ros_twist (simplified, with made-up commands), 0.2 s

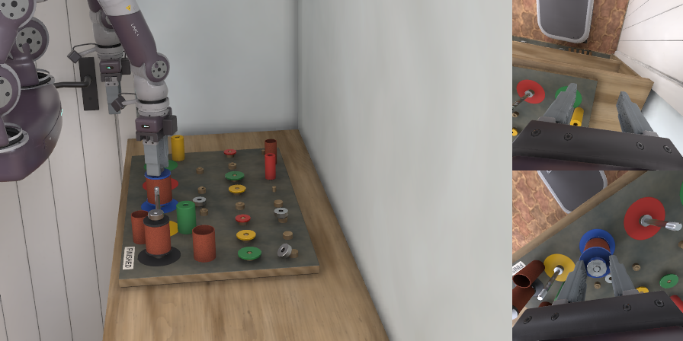R 355 -1 116, 0 -1 -100, 35 94 -1, 38. L 249 302 162, 0 0 -100, 0 100 0, 66. Base. Camera 427 -1650 798, 8 92 -39, 100 -10 -2

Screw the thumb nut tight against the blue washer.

right_twist: {linear: {x: 0.014, y: -0.021, z: 0.097}, angular: {x: 0.03, y: 0.02, z: 0.07}}
right_gripper: {position: 0.060}
left_twist: {linear: {x: -0.179, y: 0.080, z: -0.001}, angular: {x: 0.00, y: 0.00, z: 0.00}}
left_gripper: {position: 0.066}
cmd_vel: {linear: {x: 0.000, y: 0.000}, angular: {z: 0.00}}
